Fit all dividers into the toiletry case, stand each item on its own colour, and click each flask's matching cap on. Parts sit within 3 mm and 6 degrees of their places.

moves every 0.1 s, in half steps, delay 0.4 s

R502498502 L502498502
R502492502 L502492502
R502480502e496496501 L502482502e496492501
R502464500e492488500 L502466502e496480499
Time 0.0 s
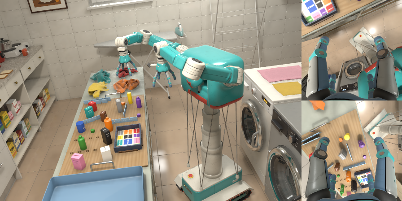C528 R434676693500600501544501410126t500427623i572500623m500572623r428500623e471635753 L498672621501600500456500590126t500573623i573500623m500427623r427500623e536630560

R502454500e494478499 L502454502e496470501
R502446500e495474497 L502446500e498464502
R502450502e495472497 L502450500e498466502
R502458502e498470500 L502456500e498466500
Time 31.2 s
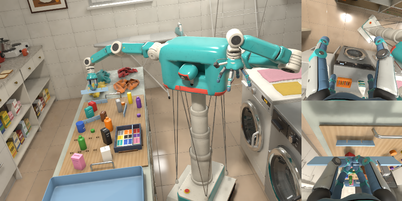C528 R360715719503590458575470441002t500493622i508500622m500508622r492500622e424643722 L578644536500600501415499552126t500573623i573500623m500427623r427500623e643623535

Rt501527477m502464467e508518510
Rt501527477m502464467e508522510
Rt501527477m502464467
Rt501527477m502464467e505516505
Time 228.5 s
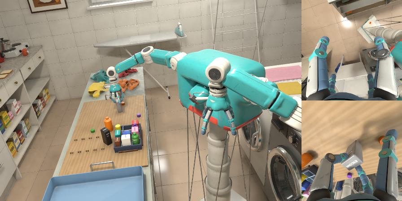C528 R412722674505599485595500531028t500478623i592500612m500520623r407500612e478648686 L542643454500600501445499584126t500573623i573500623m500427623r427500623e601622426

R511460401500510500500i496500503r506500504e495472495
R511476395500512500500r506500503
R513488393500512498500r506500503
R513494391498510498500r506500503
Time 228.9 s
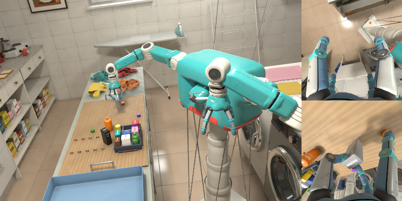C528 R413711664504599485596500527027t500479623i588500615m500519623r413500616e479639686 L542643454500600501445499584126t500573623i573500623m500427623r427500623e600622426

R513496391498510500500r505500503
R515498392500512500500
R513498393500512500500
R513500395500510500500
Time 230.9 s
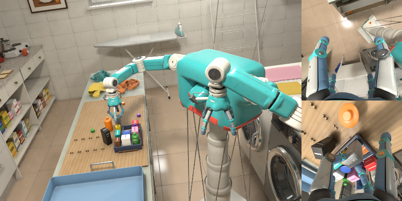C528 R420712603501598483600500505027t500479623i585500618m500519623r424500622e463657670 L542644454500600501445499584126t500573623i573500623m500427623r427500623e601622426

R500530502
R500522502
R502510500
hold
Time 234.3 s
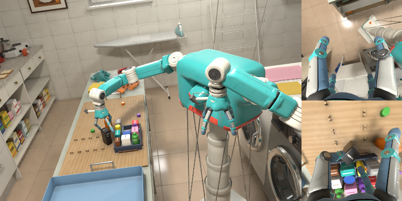C528 R402713581495600507574499567046t500470623i595500610m500530623r404500609e447661636 L542643454500600501445499584126t500573623i573500623m500427623r427500623e601622426

R500500502
R502512502
R504524501498500500500t500503500m500496500
R502528502t500504500
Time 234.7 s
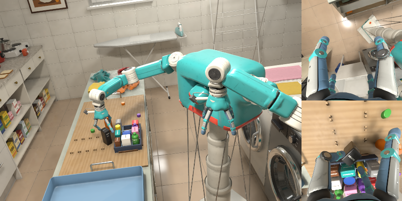C528 R402714581495600507575499567046t500470623i595500610m500530623r404500609e447661636 L542643454500600501445499584126t500573623i573500623m500427623r427500623e601622426

R500524500m500496500
R502514500t500504500m500496500
Rm500496500
R502498502t500504500m500496500
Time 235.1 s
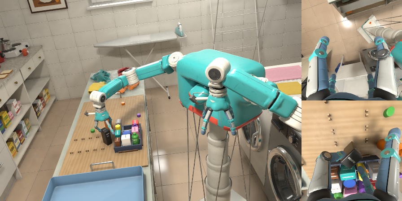C528 R402718581495600506575500567042t500473623i595500610m500527623r404500609e448663636 L542643454500600501445499584126t500573623i573500623m500427623r427500623e601622426

Rt500504500m500495500
R500494502t500501500m500496499
R500474502t500506497i499500501m500489495r501500501
R502448502t500512494i496500503m500482491r504500504
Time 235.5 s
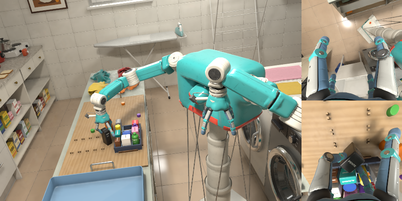C528 R402720581495600506575500567034t500476623i595500610m500524623r404500609e448664636 L542643454500600501445499584126t500573623i573500623m500427623r427500623e601622426

R506422501500496500500t500513494i494500505m500481491r507500505
R513404503500490500500t500513494i494500504r506500505
R526402508500480500500i495500504r505500504
R540408514500468500500i494500504r506500504
R558430520500452498500i494500504r504500503e510476545
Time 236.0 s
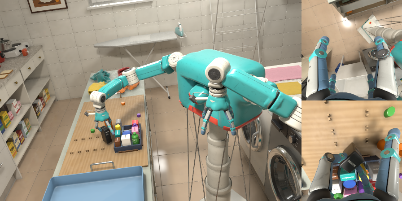C528 R402713581495600506574500567031t500477622i592500612m500522622r407500611e447660637 L542644454500600501445499584126t500573623i573500623m500427623r427500623e601622426

R575454524498438498500
R582478529500434498500i496500502r503500502
R582494529500434500500r501500501
R571506523500442500500i497500501
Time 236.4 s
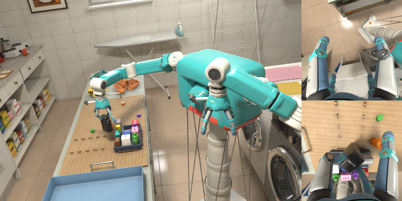C528 R409694583494600505560500580031t500478622i586500617m500522622r414500617e448652644 L542644454500600501445499584126t500573623i573500623m500427623r427500623e601622426

R557512518500452500500i497500502
R538518512500470500500i496500502
R520520508500484500500
R509512504
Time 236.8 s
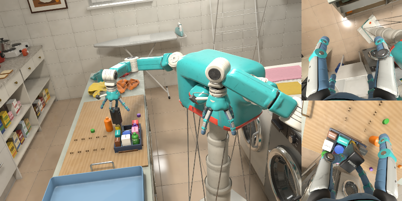C528 R426690589492600501515500599031t500478622i581500620m500522622r416500618e453649657 L542643454500600501445499584126t500573623i573500623m500427623r427500623e600623426

hold
hold
hold
R500514500
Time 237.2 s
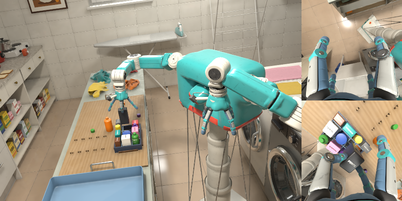C528 R433694591492600500494499600031t500478622i577500622m500522622r416500618e455649661 L542643454500600501445499584126t500573623i573500623m500427623r427500623e600622426

R502532500498500500500
R502548502
R500554502
R500546500
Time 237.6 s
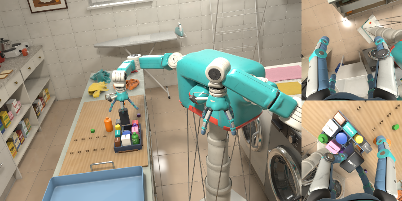C528 R433695591492600500494500600031t500478622i576500622m500522622r416500618e455650661 L542643454500600501445499584126t500573623i573500623m500427623r427500623e601622426

R502532500
R502516502
hold
hold
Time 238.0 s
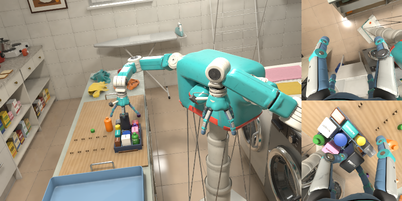C528 R433706591492600499494500600031t500478622i576500622m500522622r416500618e456655661 L542643454500600501445499584126t500573623i573500623m500427623r427500623e601622426

hold
hold
R500502500
R500508500500502502500
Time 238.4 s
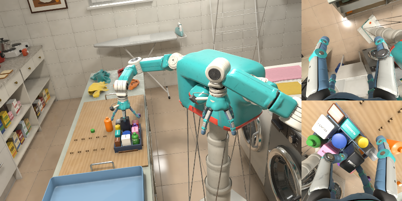C528 R433710591492600499494500600031t500478622i576500622m500522622r416500618e456656661 L542643454500600501445499584126t500573623i573500623m500427623r427500623e601622426

R502514500
R502518500
R502524500
R500528502
R500526502
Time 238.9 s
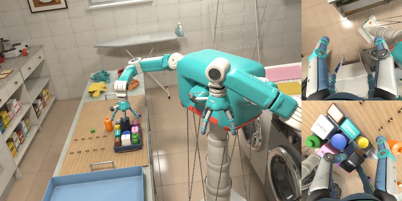C528 R433711591491600500495500600031t500478622i576500622m500522622r416500618e456657661 L542643454500600501445499584126t500573623i573500623m500427623r427500623e601622426

R502518502
R502508500
hold
hold
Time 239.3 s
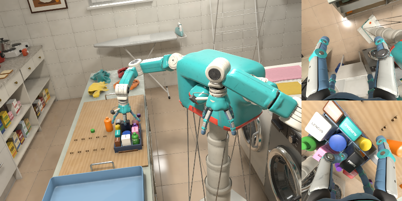C528 R433717591491600500495500600031t500478622i576500622m500522622r416500618e457660661 L542643454500600501445499584126t500573623i573500623m500427623r427500623e601622426

hold
R500496502
R501496504t500510496i499500500m500486494
Rt500503499m500495499
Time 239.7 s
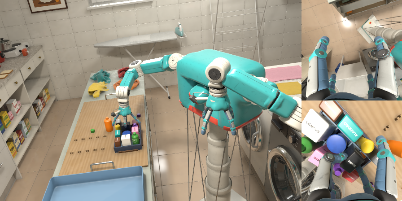C528 R433719591491600500495500600031t500478622i576500622m500522622r416500618e457661661 L542643454500600501445499584126t500573623i573500623m500427623r427500623e601622426

Rt500499500i501500500m500501500
Rt500498500i501500500m500502500
Rt500497500m500503500
Rt500497500m500503500
Ri501500499m500504500
Rt500498500i510500494r495500496
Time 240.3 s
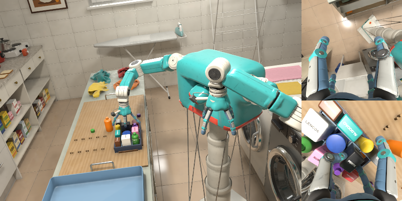C528 R433719591491600500495500600034t500476623i576500622m500523623r416500618e457660661 L542643454500600501445499584126t500573623i573500623m500427623r427500623e601622426

Ri514500491m500503500r495500497
Rt500499500i511500493r491500493
Ri509500493r493500495
Rt500499500i507500495r495500496
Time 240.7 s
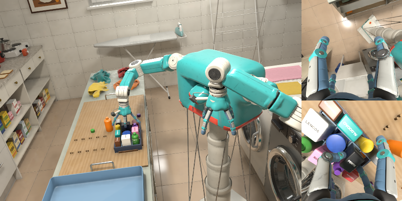C528 R433719591491600500495500600041t500473623i577500621m500527623r416500618e457660661 L542643454500600501445499584126t500573623i573500623m500427623r427500623e601622426

Rr495500495
Ri503500498
R502494500i502500498
R502478500r498500498
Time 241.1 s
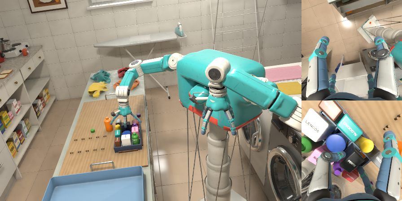C528 R433719591491600500495500600044t500472623i591500613m500529623r409500613e457660661 L542643454500600501445499584126t500573623i573500623m500427623r427500623e601622426

R500462502r499500500
R500458502
R502464500
R502480498
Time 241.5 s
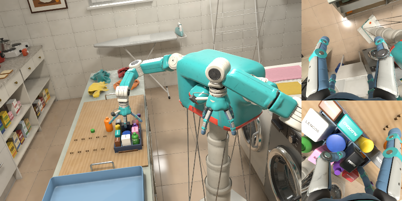C528 R433718591491600500495500600045t500471623i595500609m500529623r405500609e457660661 L542643454500600501445499584126t500573623i573500623m500427623r427500623e601623426

R500492500
hold
hold
hold
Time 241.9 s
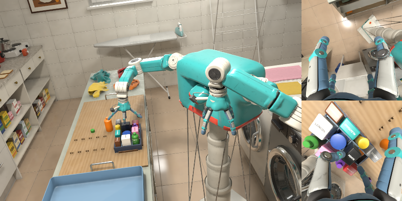C528 R433711591491600500495500600045t500471623i596500608m500529623r404500609e456656661 L542643454500600501445499584126t500573623i573500623m500427623r427500623e601622426

Rt500494502i497500503m500507502r503500502
Rt500481504i490500508m500520504r510500507
Rt500468503i482500512m500534502r517500511
Rt500465498i480500512m500536498r519500511
hold
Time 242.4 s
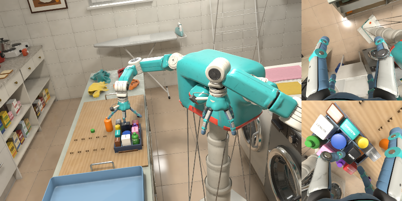C528 R433711591491600500495500600047t500470623i596500609m500530623r405500610e456656661 L542643454500600501445499584126t500573623i573500623m500427623r427500623e601622426

Rt500488497i492500504
hold
Rm500502499
R498498502t500504500i495500500m500497499r505500500
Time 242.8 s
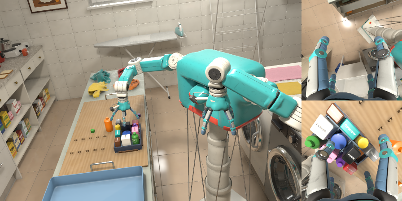C528 R433711591491600500495500600123t500432624i576500622m500568625r424500622e456656661 L542643454500600501445499584126t500573623i573500623m500427623r427500623e601622426

R483498514500512498500t500512500i488500500m500489500r512500500
R463498529497526497500i488500500m500489500r512500500
R441498546497542497500t500509500i489500500m500489500r511500500
R425498558497554495500t500506500i489500500m500489500r511500500
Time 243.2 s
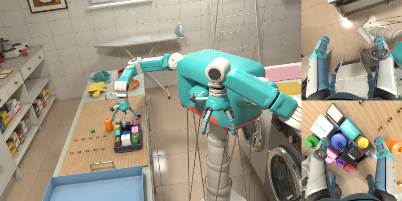C528 R433711591491600500495500600126t500429624i572500623m500571623r428500623e456656661 L542643454500600501445499584126t500573623i573500623m500427623r427500623e601622426

R416498564496560493500t500505500i489500500m500489500r511500500
R416498564499560494500t500505500i489500500m500489500r511500500
R423500558499554496500t500506500i489500500m500489500r511500500
R437502547499544496500t500507500i489500500m500489500r512500500
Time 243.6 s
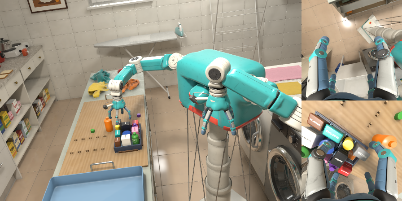C528 R421711600494600499525502597101t500442624i557500624m500557624r443500623e458654664 L542643454500600501445499584126t500573623i573500623m500427623r427500623e601622426

R456504534501532496500t500508500i488500500m500489500r512500500
R474504522502520498500t500509500i488500500m500488500r512500500
R488502511500510500500t500509500i488500500m500487500r512500500
R497498503t500511499i487500499m500487499r513500499
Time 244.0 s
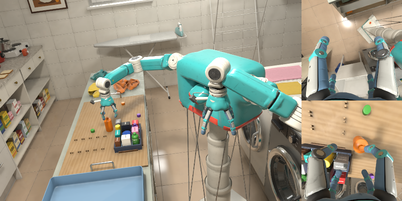C528 R404711613499600499561501579081t500449624i543500624m500543624r457500623e457654663 L542643454500600501445499584126t500573623i573500623m500427623r427500623e601622426

Rt500512499i488500499m500488499r512500499
Rt500513500i494500500m500494500r505500500
Rt500512500i495500500m500495500r505500500
Rt500505500i498500500m500498500r502500500
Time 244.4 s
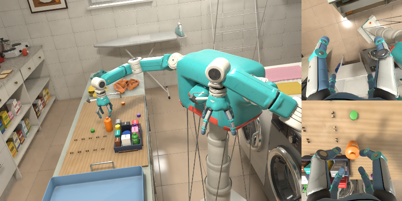C528 R400712616500600499569500573055t500461624i529500623m500529624r471500623e456655661 L542643454500600501445499584126t500573623i573500623m500427623r427500623e601622426

Rt500504498i491500497m500491497r509500497
Rt500503500i499500500m500499500r501500500
Rt500503499i497500499m500496499r503500499
Rt500507498i492500497m500492497r508500497
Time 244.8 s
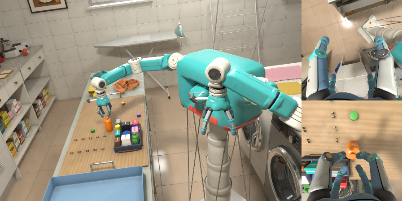C528 R400712615500600500568500573034t500475623i522500623m500522623r478500623e456655661 L542643454500600501445499584126t500573623i573500623m500427623r427500623e601622426

Rt500500501i501500501m500501501r498500501
Rt500502500i497500499m500498499r503500499
Rt500499501i506500502m500506502r494500502
hold
hold
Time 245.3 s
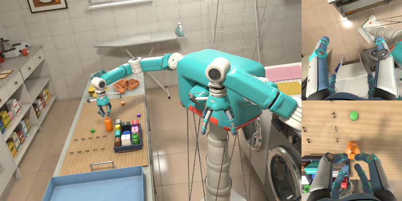C528 R400712615500600500568500573021t500480621i515500621m500515621r485500621e456655661 L542643454500600501445499584126t500573623i573500623m500427623r427500623e600622426

hold
hold
R500500502
R500512502
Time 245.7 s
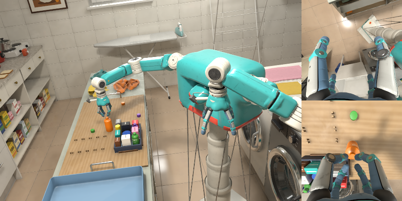C528 R400712615500600500568500573027t500480623i520500623m500520623r480500623e456655661 L542643454500600501445499584126t500573623i573500623m500427623r427500623e600622426

R503526503502502500500t500502500i498500500m500498500r502500500
R503532503t500504500i496500500m500495500r504500500
R502530502i496500500
R502518500t500504500i495500500m500495500r504500500
Rt500504500i495500500m500495500r504500500
R500498502t500504500i495500500m500495500r504500500
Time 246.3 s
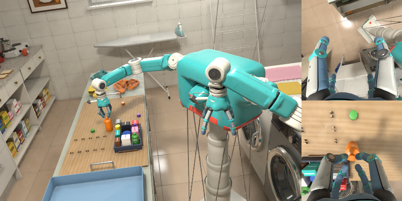C528 R400716616500600500569500572026t500481623i520500623m500520623r480500623e456657661 L542643454500600501445499584126t500573623i573500623m500427623r427500623e601622426

Rt500504500i500500499m500500499r504500500
R500498500t500499500i501500499m500501499
R502478500t500504498i493500497m500492496r505500497
R502448502t500507496i488500495m500487495r510500495
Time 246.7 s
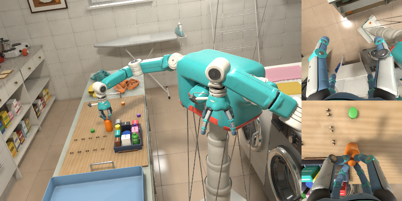C528 R400720616500600501569499572016t500485623i515500624m500515624r485500623e456658660 L542643454500600501445499584126t500573623i573500623m500427623r427500623e601622426

R506416499i488500495r509500495
R517400494t500504498i492500497m500492497r506500497
R532398489t500496503i504500503m500504503r496500503
R549406483500498500500t500500503i501500503m500500503r499500503
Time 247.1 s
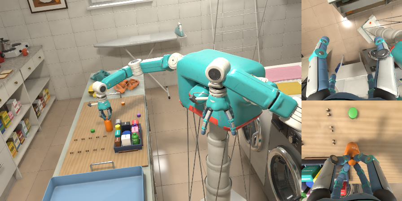C528 R400717616500600500569499572011t500487622i513500622m500512622r488500622e456656661 L542644454500600501445500584126t500573623i573500623m500427623r427500623e601623426

R572434474i499500502m500499502r500500502
R591462467500498500500t500504501i496500501m500496501r503500501
R595486467t500506500i495500500m500494500r505500500
R589500468500498500500t500506499i494500499r505500500
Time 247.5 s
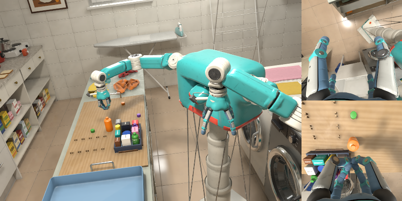C528 R405696614500600500569500573006t500489622i509500622m500509622r490500622e457646665 L542643454500600501445499584126t500573623i573500623m500427623r427500623e600622426

R568508475t500503499i496500499m500496498r504500499
R544512484t500506497i491500496m500490495r508500496
R523508493
Ri491500495r508500496
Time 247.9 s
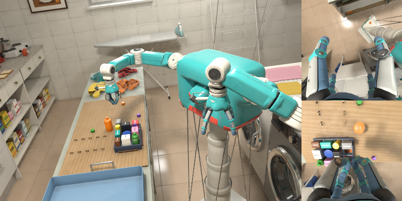C528 R424690607499600501568500574001t500493624i508500625m500507625r491500624e461642669 L542643454500600501445499584126t500573623i573500623m500427623r427500623e600622426

Rt500506497
hold
hold
R483498508t500502498i495500497m500495496r504500497
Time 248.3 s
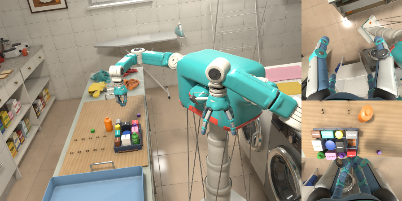C528 R432692604499600501567500574000t500493624i507500625m500506625r492500624e461642670 L542643454500600501445499584126t500573623i573500623m500427623r427500623e600622426

R460498515t500494499i505500499m500505498r495500499
R436502525500500498500t500487499i512500499m500513499r488500499
R419506530500502498500t500487499i513500499m500514499r488500499
R413512534r491500500
R419522532t500497500i505500500m500505500
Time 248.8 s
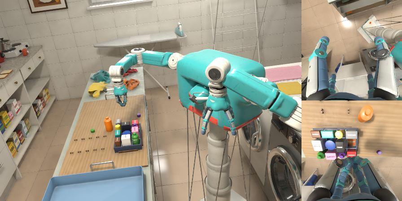C528 R430692605499600501567500574001t500493624i508500624m500507624r492500624e461643670 L542643454500600501445499584126t500573623i573500623m500427623r427500623e601622426

R432532527
R447540520
R462550515500502500500
R475556510
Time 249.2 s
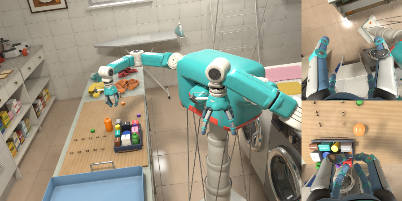C528 R412695611501600500568499573027t500480623i520500623m500520623r481500623e458646666 L542643454500600501445499584126t500573623i573500623m500427623r427500623e601622426

R487552507
R497540505
R500520502
R502506500
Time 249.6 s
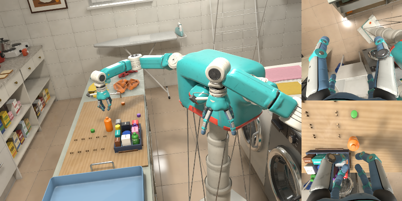C528 R401705615501600500569499573027t500479623i521500623m500520623r480500623e456652662 L542643454500600501445499584126t500573623i573500623m500427623r427500623e601622426

hold
hold
R500496502
R500498502
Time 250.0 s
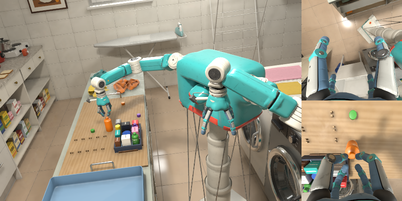C528 R400712616501600500569499573027t500480623i521500623m500520623r480500623e456655661 L542643454500600501445499584126t500573623i573500623m500427623r427500623e601622426

R500512502
R501528504500500502500t500504500i496500500m500496500r504500500
R501532504t500505500i495500500m500495500r505500500
R502526502t500505500i495500500m500495500
R502514500t500505500i495500500m500495500r505500500
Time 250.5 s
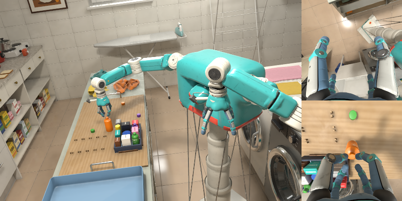C528 R400714616501600500569499573027t500480623i521500623m500520623r480500623e456655661 L542643454500600501445499584126t500573623i573500623m500427623r427500623e600622426

Rt500505500i495500500m500495500r505500500
Rt500505500i495500500m500495500r505500500
Rt500502499i497500499m500497499r503500499
Rt500506496i491500495m500491495r508500495
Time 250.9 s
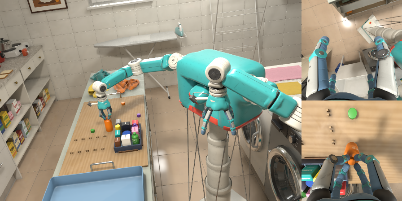C528 R400720616500600500569500573017t500485623i515500623m500515623r484500623e456658661 L542643454500600501445499584126t500573623i573500623m500427623r427500623e600622426

Rt500510494i486500491m500485491r513500492
Rt500511494i484500491m500484491r515500491
Ri485500492r514500492
R500494500i486500493
R500470500
